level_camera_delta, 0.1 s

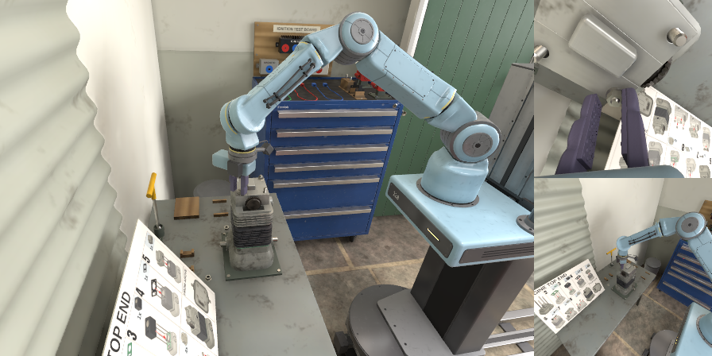R -43 439 679, 0 100 -1, 88 0 -48, 21. Camera 691, 2 51 86, 100 -5 0

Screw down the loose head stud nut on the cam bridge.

R500500500500501500506
